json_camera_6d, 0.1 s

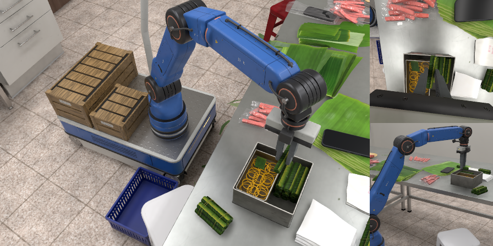R 292 102 1006, 8 64 76, 82 39 -41, 20. Camera 976, -8 -65 -76
{"arm": {"position": [0.292, 0.102, 1.006], "rotation": [0.565, -0.659, 0.498, 0.822, 0.392, -0.413], "gripper": 0.020}}

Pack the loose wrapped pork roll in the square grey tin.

{"arm": {"position": [0.307, 0.124, 0.997], "rotation": [0.502, -0.685, 0.529, 0.861, 0.338, -0.379], "gripper": 0.019}}
